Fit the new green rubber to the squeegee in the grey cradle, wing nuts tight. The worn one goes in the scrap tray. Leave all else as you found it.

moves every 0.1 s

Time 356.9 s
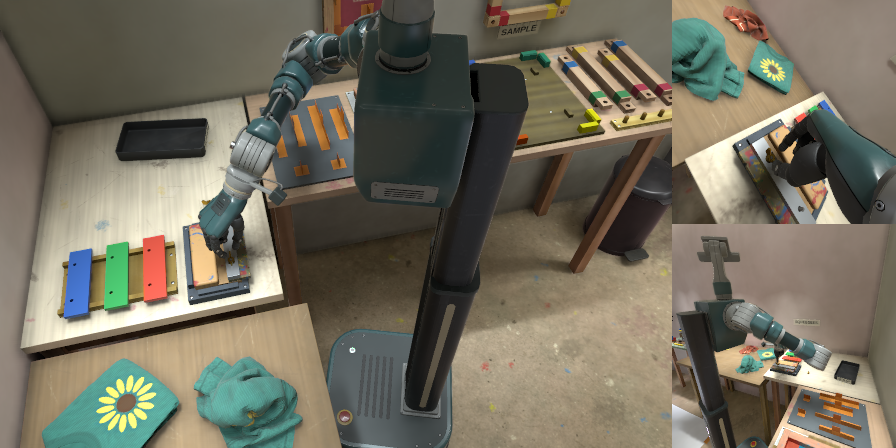C551 R440729424500600500425500434006t515532625i516563626m507544574r490540566l479539559e483676519

R501505499
R501511498500501500500
R501516498
R500516498
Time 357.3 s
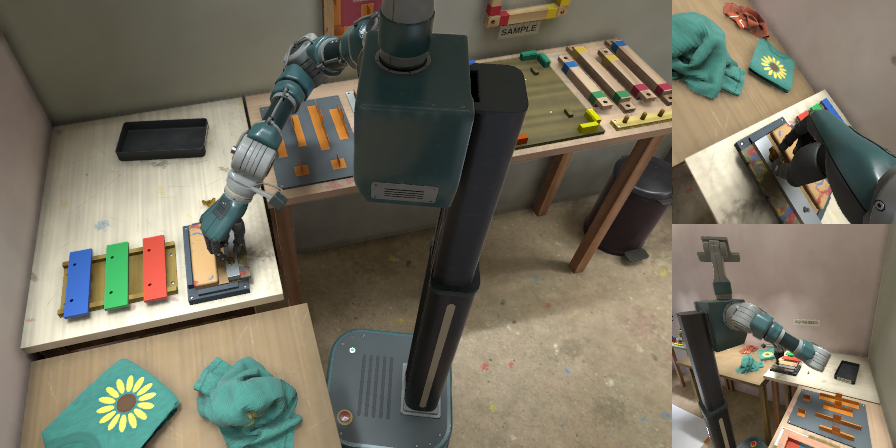C551 R440732424500600500425500434006t515532625i516563626m507544574r490540566l479539559e484678518

R500511499500491500500
R500505499500477501500
R500500500500467501500
R501500500500463500500
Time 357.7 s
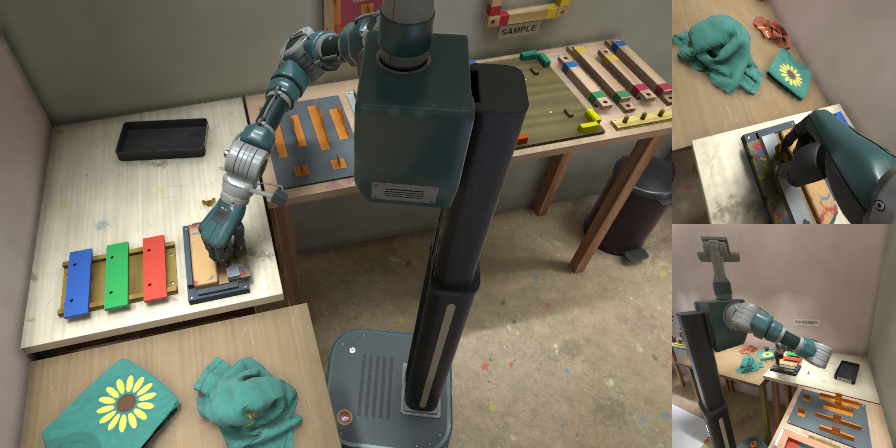C551 R440736424500600500445500417006t515532625i515563626m507544574r490540566l479539559e481672520

R501499499500463500500
R501499499500463500500i500498500
R501499499500464500500t500501500i500498499
R501499499500464500500i500497499
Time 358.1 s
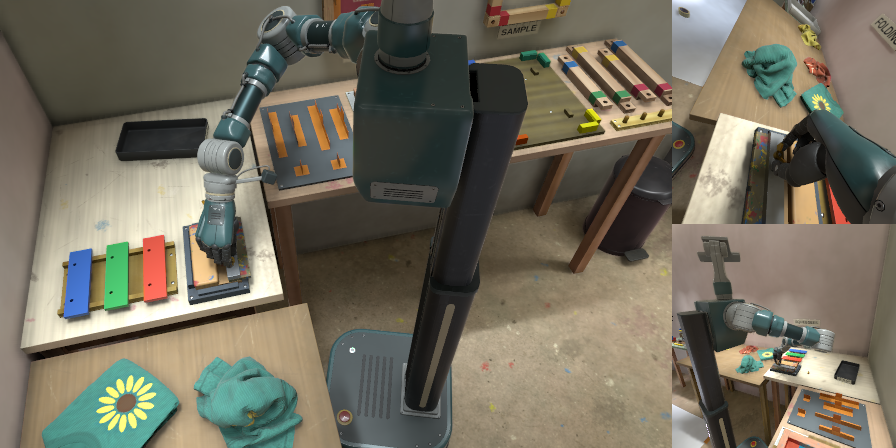C551 R440735424500600500493500400007t515532625i515564626m507544574r490540566l479539559e470661518

R502499498500473500500
R502499498i501496499
hold
Rt500501499i501496499
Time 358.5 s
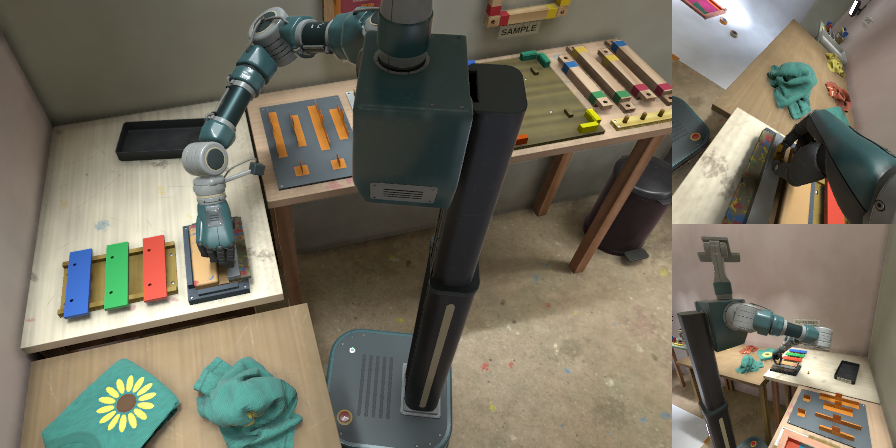C551 R440735424500600500516500401006t515532625i515562626m507544574r490540566l479539559e467660515

hold
Ri500496499
R501499499500494500500t499499500i500498499
R501499499502475501500
